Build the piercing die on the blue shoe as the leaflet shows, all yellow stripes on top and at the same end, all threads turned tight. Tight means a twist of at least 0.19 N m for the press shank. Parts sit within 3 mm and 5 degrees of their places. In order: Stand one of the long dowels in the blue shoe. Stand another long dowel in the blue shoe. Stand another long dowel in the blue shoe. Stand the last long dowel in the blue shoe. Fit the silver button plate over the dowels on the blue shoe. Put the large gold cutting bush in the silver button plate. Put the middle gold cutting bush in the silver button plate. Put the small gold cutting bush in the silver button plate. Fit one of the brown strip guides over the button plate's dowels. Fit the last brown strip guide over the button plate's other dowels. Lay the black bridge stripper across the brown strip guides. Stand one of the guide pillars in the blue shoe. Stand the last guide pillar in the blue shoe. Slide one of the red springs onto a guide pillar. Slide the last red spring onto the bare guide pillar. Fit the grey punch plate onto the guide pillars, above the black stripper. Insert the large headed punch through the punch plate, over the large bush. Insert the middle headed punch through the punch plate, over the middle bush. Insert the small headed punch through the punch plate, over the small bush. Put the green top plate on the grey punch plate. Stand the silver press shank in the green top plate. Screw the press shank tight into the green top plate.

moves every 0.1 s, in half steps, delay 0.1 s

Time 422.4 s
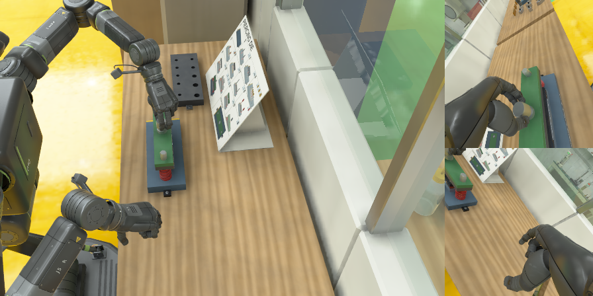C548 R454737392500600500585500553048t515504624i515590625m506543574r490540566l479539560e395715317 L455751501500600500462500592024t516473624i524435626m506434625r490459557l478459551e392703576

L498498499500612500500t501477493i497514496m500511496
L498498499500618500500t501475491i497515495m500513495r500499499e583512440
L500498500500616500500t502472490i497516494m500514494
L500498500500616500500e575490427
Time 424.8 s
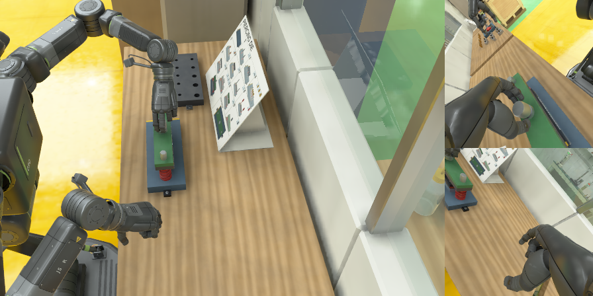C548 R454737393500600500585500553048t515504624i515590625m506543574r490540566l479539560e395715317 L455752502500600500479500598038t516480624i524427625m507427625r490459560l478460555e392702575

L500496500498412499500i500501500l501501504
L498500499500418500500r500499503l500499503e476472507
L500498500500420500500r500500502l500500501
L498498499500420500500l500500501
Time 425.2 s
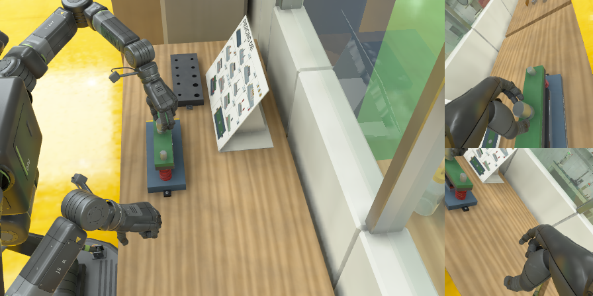C548 R454737392500600500585500553048t515504624i515590625m506543574r490540566l479539560e395715317 L455752502500600500426500567037t515479624i524427625m507427625r490460565l479461559e387696577

L500498500500420500500e516466484
L500498500500414500500
L500498500501404498500e553464459
L500498500500394500500
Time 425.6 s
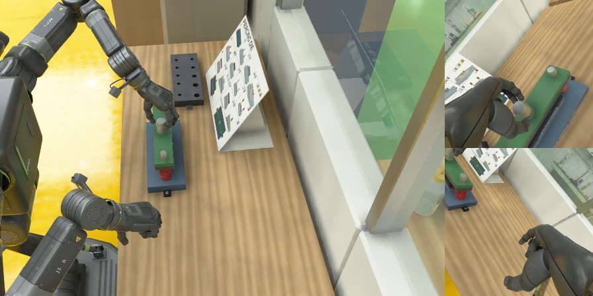C548 R454737393500600500585500553048t515504624i515590625m506543574r490540566l479539560e395715317 L455751501499600500401500515037t515479624i524427625m507427625r490460566l479461560e393689572

L502498501500388500500e582460425
L502498501500384500500
L500500500502384501500e581472408
L498500499501384503500
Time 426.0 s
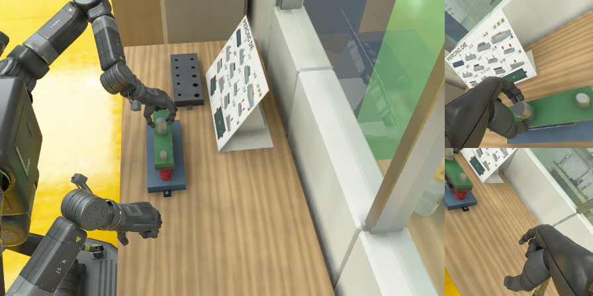C548 R454737392500600500585500553048t515504624i515590625m506543574r490540566l479539560e395715317 L455751502501600499420500441037t515479624i524427625m507427625r490460566l479461560e409683557

L498500499501384503500e557470406
L497500501501384503500e540456406
L497498501501384503500e528452410
L497498501499412502500
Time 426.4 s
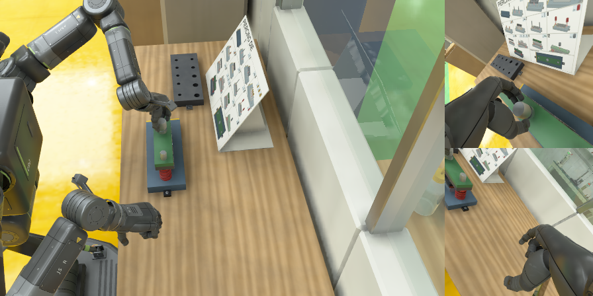C548 R455737392500600500585500553048t515504624i515590625m506543574r490540566l479539560e395715317 L455752502501600500489500401037t515479624i524427625m507427625r490460566l479461560e418676538

L497498501499456502500e507490473
L497500503
hold
hold
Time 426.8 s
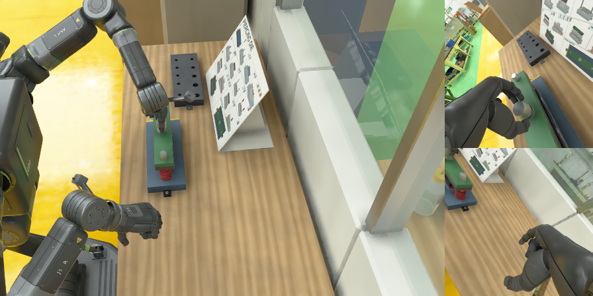C548 R455737392500600500585500553048t515504624i515590625m506543574r490540566l479539560e395715317 L455752501500600500518500402037t515479624i524427625m507427625r490460566l479461560e418674535

L500498500500504500500t500497500i500503500m500503500
L500498500500508500500t500496500i500505500m500504500
L499498502500520500500t500496500m500504500
L497498503500538500500t500496500i500505500m500504500
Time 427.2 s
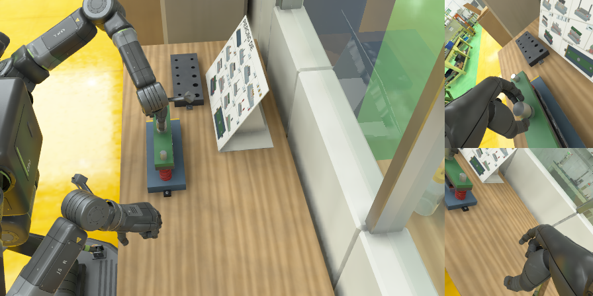C548 R455737392500600500585500553048t515504624i515590625m506543574r490540566l479539560e395715317 L455751501500600500514500401031t515477624i524431625m507430625r490460566l479461560e418674535

L497500503498570499500t500496500i500505500m500504500
L499500502498596499500t500501500i499500500m500504500e468490548
L499498502499612497500t500496499i499502499m500501499
L497498501501616498500t501485496i499507498m500505498r500499498l500499498e445498576
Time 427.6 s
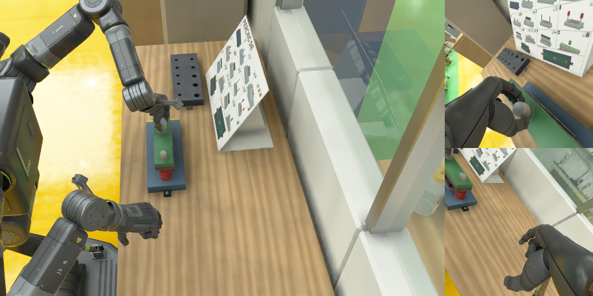C548 R455737392500600500585500553048t515504624i515590625m506543574r490540566l479539560e395715317 L455752501500600500462499407028t515476624i524433626m506433625r490460566l479461560e412673545

L497498501500618500500t502474492i499513496m499510496r500500497l501500497
L497498501500616500500t502473491i498514496m499512496l501499497e427520593
L499498502498616499500t501473491i498515496r500500497l501499497
L499498504498612499500m500512496r500500497e421540585
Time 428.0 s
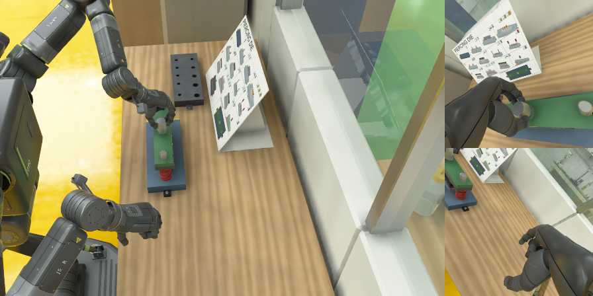C548 R454737392500600500585500553048t515504624i515590625m506543574r490540566l479539560e395715317 L455752501499600500406499465024t516473624i524434625m506434625r490460563l479460557e398677563

L499498504498602499500m500512495l500500498
L499498502498590499500r500500497l500500498
L499500502498584499500
L499500502498578499500r500499497l500499498
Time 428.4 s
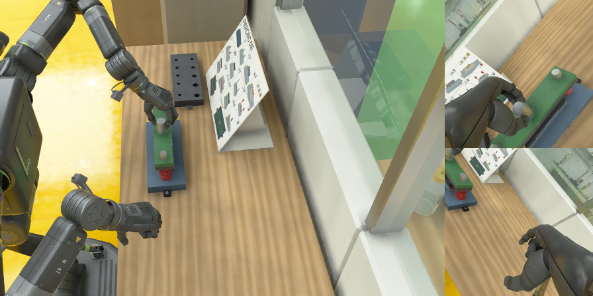C548 R454737392500600500585500553048t515504624i515590625m506543574r490540566l479539560e395715317 L455752501500600500406500534023t515472624i524434625m506434625r490460560l479460554e388684573

L501498503498574499500e491542518
L501498503500574500500e504564518
L502498501500580500500r499499498l500499498e519580513
L502498501500584500500e534578501
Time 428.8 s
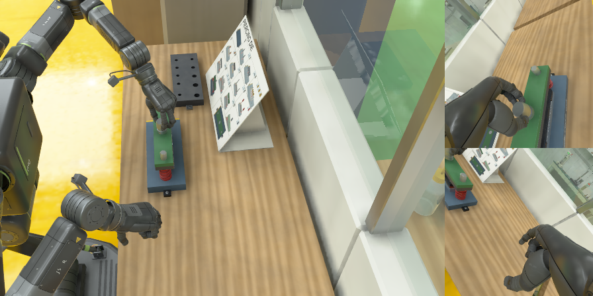C548 R454737392500600500585500553048t515504624i515590625m506543574r490540566l479539560e395715317 L455752501500600500436500577023t515472624i524434625m505434625r491459558l479459552e388696576

L501498503500592500500
L499500502500604500500r500498499
L500500500500614500500
L500498500500618500500
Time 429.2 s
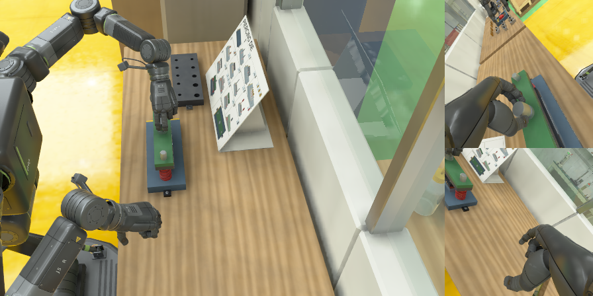C548 R454737392500600500585500553048t515504624i515590625m506543574r490540566l479539560e395715317 L455752502501600500498500600023t515472624i524434625m505434625r490458556l478458551e399705571

L500498500500616500500
L500498500502618501500e580498424
L498498499501598503500e565488432
L498498499501554503500
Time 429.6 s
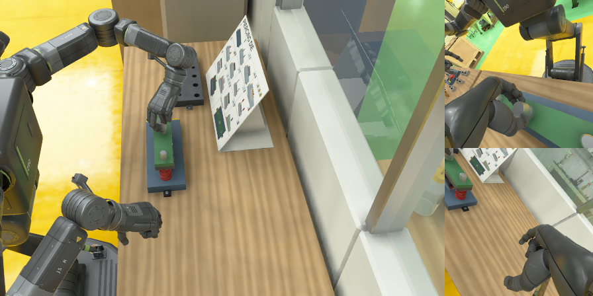C548 R455737393500600500585500553048t515504624i515590625m506543574r490540566l479539560e395715317 L455752502501600499571500570023t515473624i524434625m506434625r490457556l478458551e414706558

L498498499
hold
hold
L498498499503498499500t500479493i498511496m500510496
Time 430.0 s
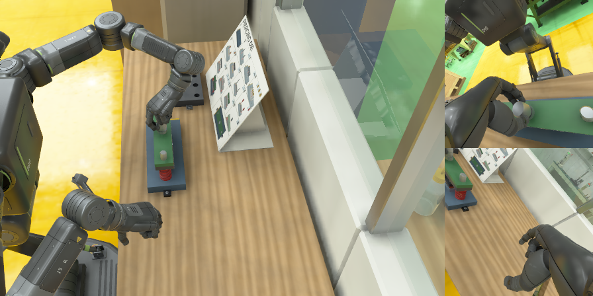C548 R455737393500600500585500553048t515504624i515590625m506543574r490540566l479539560e395715317 L455752502500600499580501559023t516473624i524434625m506434625r490457556l478458551e415705557

L498498499503494499500t500492498i499504499m500504499
L498498499500480500500t500501500i500499500m500499500
L498498499500462500500t500501500i500499500
L497498501500432500500t500501500i500498500m500498500e456496546
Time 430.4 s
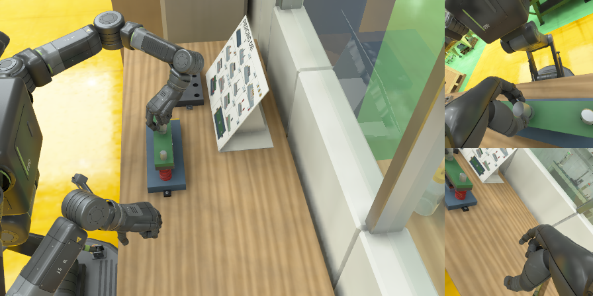C548 R454737392500600500585500553048t515504624i515590625m506543574r490540566l479539560e395715317 L455752501500600500574500567027t515475624i525433626m506433625r490457556l478458551e413706559

L497500501500404500500t500501500i500498500m500497500
L497498503500386500500t501504500i500494500m500495500r500501501l500500501e420494569
L497496503498384499500t501505500i499495500r500502504l500502504
L497496503498390499500t500503500l500501503e425480550
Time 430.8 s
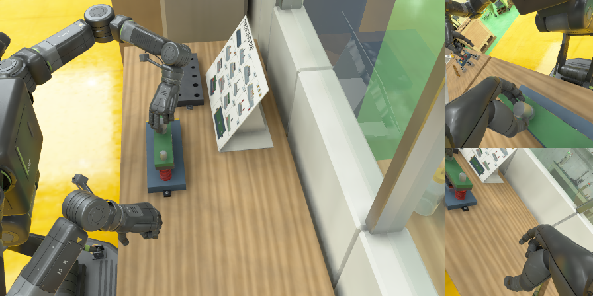C548 R455737392500600500585500553048t515504624i515590625m506543574r490540566l479539560e395715317 L455752501500600501517499599033t515478624i525429626m506429625r490457556l478458551e399704571

L497498501498394499500m501499500r500502506l501502505e432464535
L498498499499404497500r500500504
L498498499499412497500r500500503l500500503
L498498499500418500500r500500502l500500502
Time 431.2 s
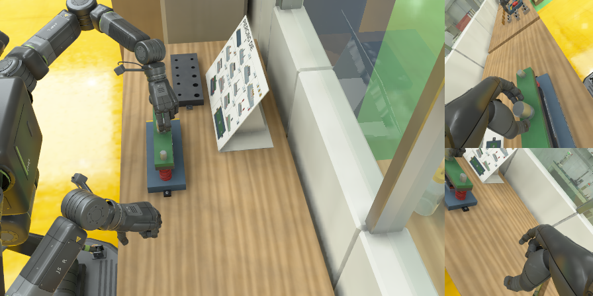C548 R454737392500600500585500553048t515504624i515590625m506543574r490540566l479539560e395715317 L455752501500600500448500585038t515480624i524427626m506427625r490459562l479461556e388698577

L499498502500420500500r500500502l500500502
L500498500500420500500r500500502l501501502e503466491
L500498500500420500500r500500502
L500498500500412500500e536466470
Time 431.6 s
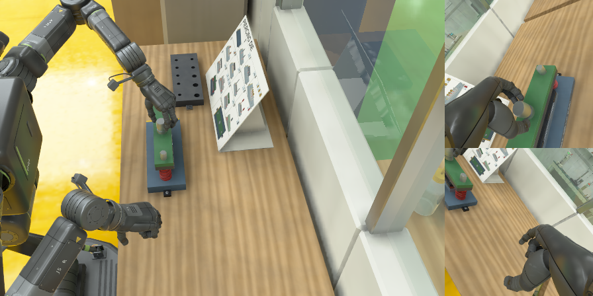C548 R454737393500600500585500553048t515504624i515590625m506543574r490540566l479539560e395715317 L455752502500600500410500544038t515480624i524427626m507427625r490459565l479461559e388692576

L500498500500404500500
L500498500500396500500e569462442
L500500500500390500500
L502500501500384500500e586468414
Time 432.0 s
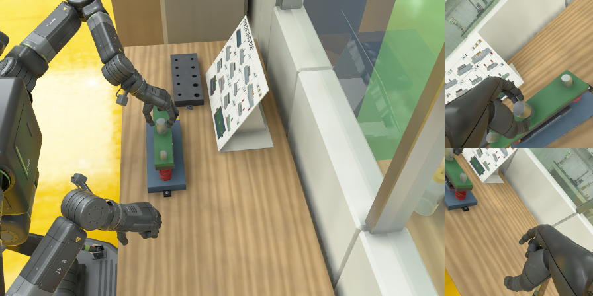C548 R454737392500600500585500553048t515504624i515590625m506543574r490540566l479539560e395715317 L455752501500600499402500478038t515480624i524427626m507427625r490459566l479461559e400685565

L500500500502382501500
L500498500501384503500e573484409
L498500499501382503500e558474408
L497500501501382503500e541458408
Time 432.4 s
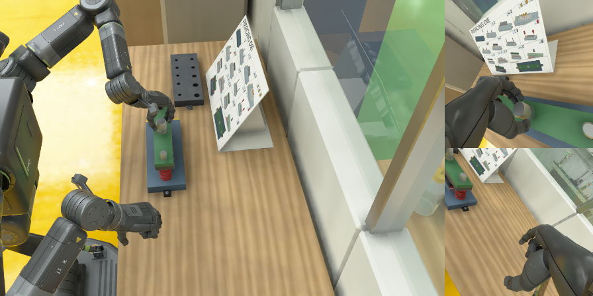C548 R454737392500600500585500553048t515504624i515590625m506543574r490540566l479539560e395715317 L455752501501600499449500414038t515480624i524427626m507427625r490459566l479461559e415681548

L497498501501384503500e527452412
L497498501499412502500
L497498501500456500500e508490471
hold
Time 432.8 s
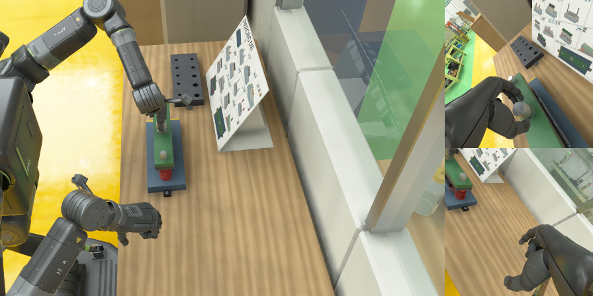C548 R455737392500600500585500553048t515504624i515590625m506543574r490540566l479539560e395715317 L455752501500600500516500401038t515480624i524427626m507427625r490459566l479461559e419675535

hold
hold
L498498499500502500500t500496500i500504500m500503500
L500498500500506500500t500495500i500506500m500504500
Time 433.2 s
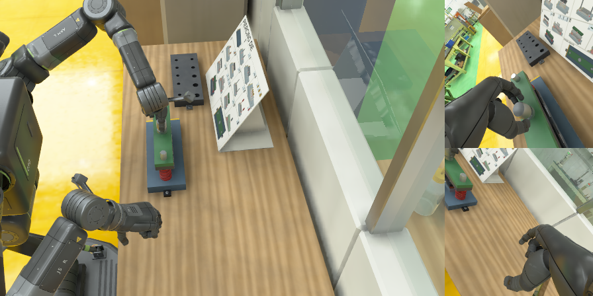C548 R454737392500600500585500553048t515504624i515590625m506543574r490540566l479539560e395715317 L455752501500600500518500402038t515480624i524427626m507427625r490459566l479461559e419675535

L499498502500520500500t500495500m500504500
L497498501498538499500t500496500i500506500m500504500
L497498503498570499500t500496500i500506500m500504500
L497500503500598500500t499500500i500502500m499500500e467486546
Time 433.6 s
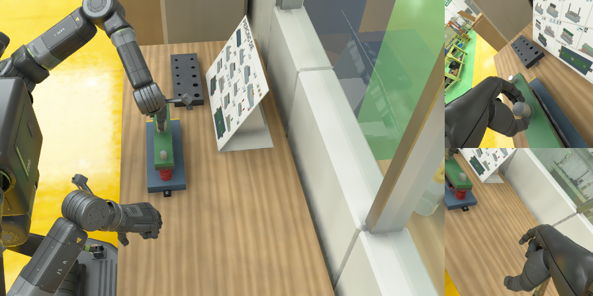C548 R455737392500600500585500553048t515504624i515590625m506543574r490540566l479539560e395715317 L455752501500600500499500400027t516475625i524433626m507432625r490459566l479461559e416674539

L499500502500614500500t500489497i499506498m500504498r500500499l500500499
L497500501500614500500t501478493i498510496m500508497r500500497l500500498e446498574
L497498501500616500500t502471490i498514495m500512496l501500497
L499498502500616500500t502473490r500500497e429524594
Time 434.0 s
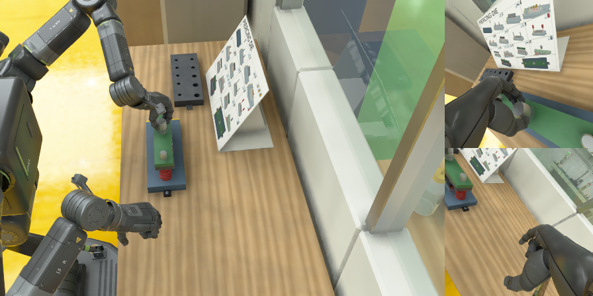C548 R454737392500600500585500553048t515504624i515590625m506543574r490540566l479539560e395715317 L455752501500600500428500430024t516473624i524434625m506433624r490459564l479461558e406673553

L499498502498616499500t502473490i498515495m499512495r500500497l501499497
L499498502498614499500e421540586
L499498502499602497500r500500497l500500498
L499498502498592499500m500512496r500500497l500500498
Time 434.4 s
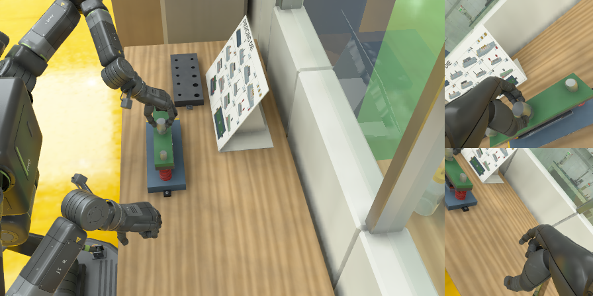C548 R454737393500600500585500553048t515504624i515590625m506543574r490540566l479539560e395715317 L455752501499600500400499504023t516472624i524434625m506434624r490459561l479460555e392681569

L499498502498582499500e461522531
L499498502498578499500
L502498501498574499500r499499498l500499498e493544519
L502498501498574499500e506568519
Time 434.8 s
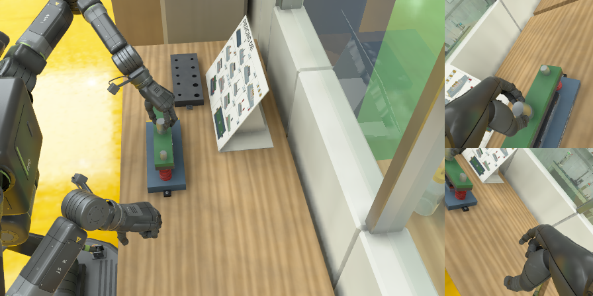C548 R454737392500600500585500553048t515504624i515590625m506543574r490540566l479539560e395715317 L455752501500600500418500557023t516472624i524434625m506434625r491460558l479460553e386687575

L499498502500578500500e516578514
L500498500500584500500e530582504
L500498500500592500500t501473490r500498499l500499499e544572488
L500498500500602500500
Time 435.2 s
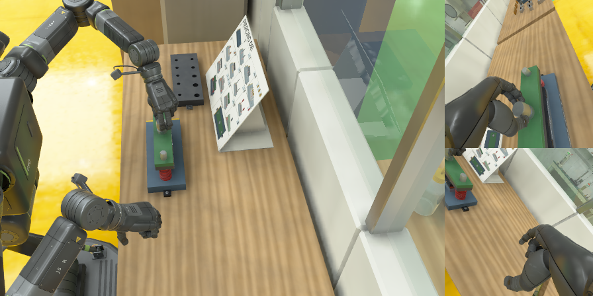C548 R454737393500600500585500553048t515504624i515590625m506543574r490540566l479539560e395715317 L455752501500600500461500592023t516473624i524434625m506434625r490459557l479459551e392702576

L500498500500610500500
L500498500500616500500
L500498500500618500500e581504433
L498498499500618500500e580490424
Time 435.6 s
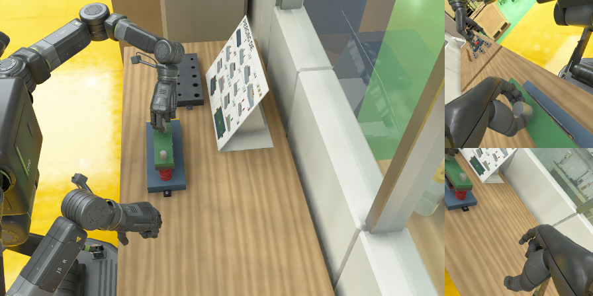C548 R454737393500600500585500553048t515504624i515590625m506543574r490540566l479539560e395715317 L455752502500600499536501593023t516473624i524434625m506434625r490457556l478458550e407707565

L498498499502602501500
L498498499502558501500
hold
hold
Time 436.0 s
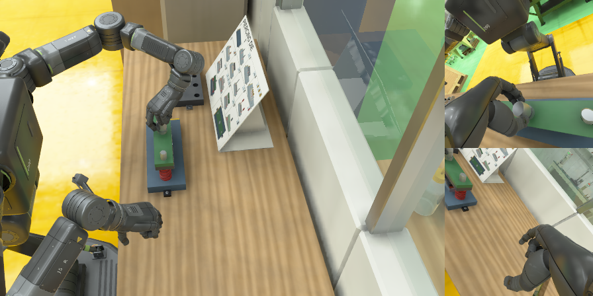C548 R455737392500600500585500553048t515504624i515590625m506543574r490540566l479539560e395715317 L455752501499600498580501559023t516473624i524434625m506434625r490457556l478458550e415706557

L498498499503498499500t500477492i498513496m500510496
L498498499503492499500t500490498i499505499m500504499
L498498499503480499500t500501500i500499500m500499500e490490511
L498498499503462499500t500501500i500499500
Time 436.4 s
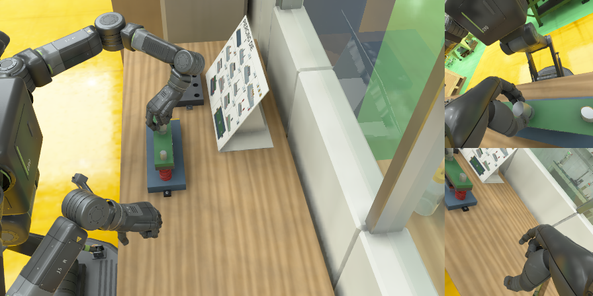C548 R455737393500600500585500553048t515504624i515590625m506543574r490540566l479539560e395715317 L455752501500600498579501562025t516474624i524434625m506434625r490457556l478458550e414706558

L497498501503430499500t500501500i500498500m500498500
L497498503502402501500t500501500i500498500m500498500e436494562
L497498503500386500500t501504500i500495500m500495500
L497498503500384500500t501504500r500501502l500501501
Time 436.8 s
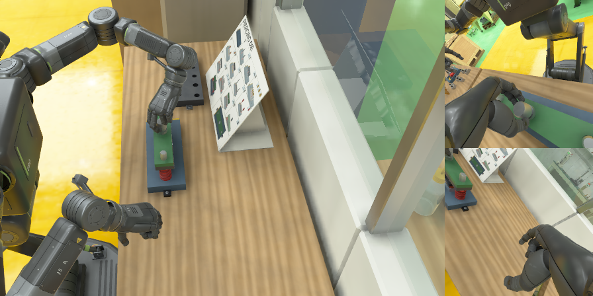C548 R455737392500600500585500553048t515504624i515590625m506543574r490540566l479539560e395715317 L455752501500600500537500593030t515476624i524431625m506431625r490457556l478458550e403704568

L497498503498388499500t500503500r500502506l500502505e422482553
L497498501498394499500r500502505l500502504
L498498499500404500500m500499500r500503505l501501506e446466526
L498498499500412500500r500502503
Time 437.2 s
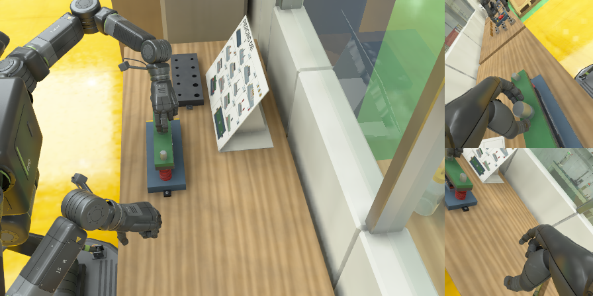C548 R454737393500600500585500553048t515504624i515590625m506543574r490540566l479539560e395715317 L455752501500600500462500592037t516480624i524427625m506428625r490459561l478461555e390700576

L500498500501418498500r500501503l501500504
L500500500500420500500
L500498500500420500500r500500502
L500498500500418500500r500499501l500500501
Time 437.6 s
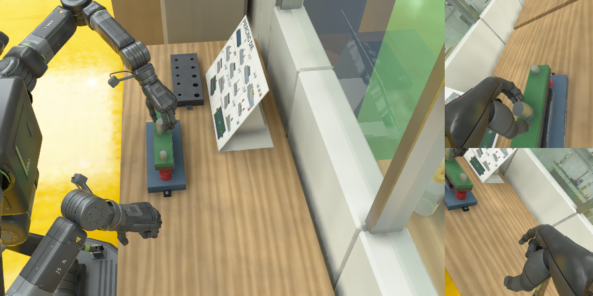C548 R454737392500600500585500553048t515504624i515590625m506543574r490540566l479539560e395715317 L455752501499600500417499556038t516480624i524427625m506427625r490461564l479461559e387695577

L500498500501412498500r500499501
L500498500500404500500r500499501
L500498500500396500500
L500498500500390500500
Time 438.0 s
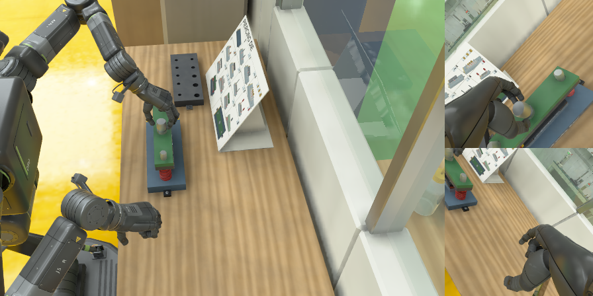C548 R454737392500600500585500553048t515504624i515590625m506543574r490540566l479539560e395715317 L455752501500600500400500505038t516480624i524427625m506427625r490460565l479461560e393692573

L502498501502386501500e587470416
L500500500502382501500
L500500500501382503500e571462402
L498500499501382503500e553442398
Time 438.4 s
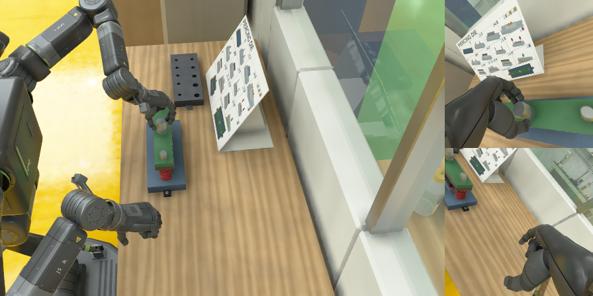C548 R454737392500600500585500553048t515504624i515590625m506543574r490540566l479539560e395715317 L455752501501600499433500426038t516480624i524427625m506427625r490460566l479461560e413686553

L497496501501382503500e536432398
L497498503501384503500e524444407
L497496501502412501500e514464435
L499496502500456500500
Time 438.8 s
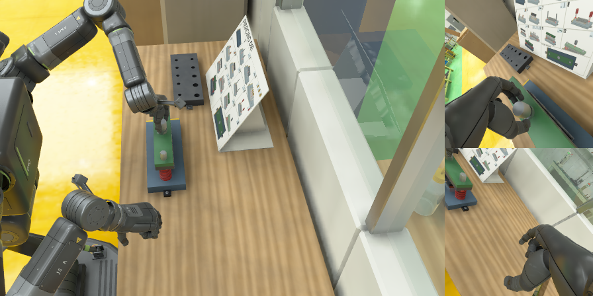C548 R454737392500600500585500553048t515504624i515590625m506543574r490540566l479539560e395715317 L455752501500600500507500400038t516480624i524427625m506427625r490460566l479461560e418675536

hold
L497500503499498502500
hold
L498498499500500500500
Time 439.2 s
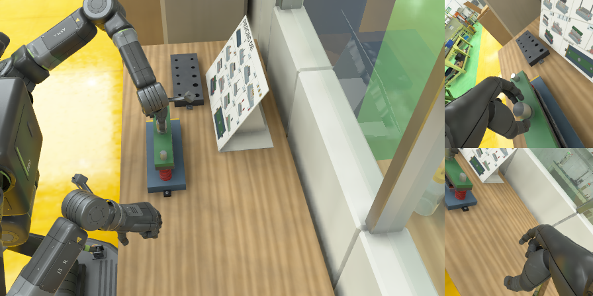C548 R454737393500600500585500553048t515504624i515590625m506543574r490540566l479539560e395715317 L455752501500600500518500402038t516480624i524427625m506427625r490460566l479461560e419675535

Lt499497500i500504500m500503500
L499498502500504500500t499495500i500505500m500504500
L499500502500508500500i500505500m500504500
L499500502500522500500t500495500i500505500m500504500
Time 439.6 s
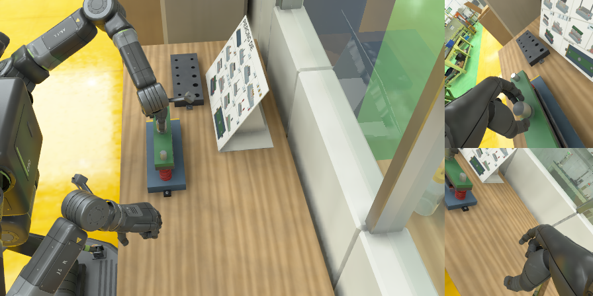C548 R455737392500600500585500553048t515504624i515590625m506543574r490540566l479539560e395715317 L455752501500600500516500401031t515477624i524431625m506430625r490460566l479461560e419675535

L497498501500540500500t500496500i500505500m500504500
L497498501498572499500t500501500i500501500m500504500e477486530
L497498501498600499500t501493498i499504499m500502499
L497498501500614500500t501482495i498509497m500507497r500500497l500500497e453488566
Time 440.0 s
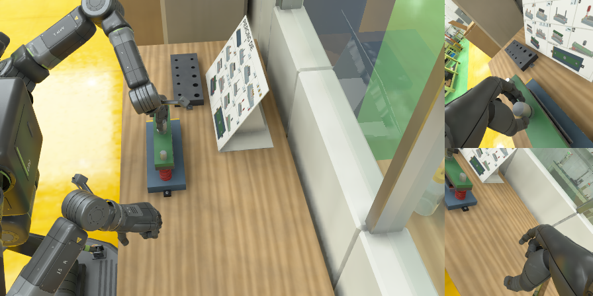C548 R455737392500600500585500553048t515504624i515590625m506543574r490540566l479539560e395715317 L455752501500600500479500402027t515475625i524433626m506433625r490460566l479461560e414673541

L497498501501616498500t502472490i498514495m500511495l501500497
L499498502499616497500i498515495m500512495r500500497e434510589
L499498502498614499500t502473490m500512495r500500497l501499498
L499498502500616500500l501500498
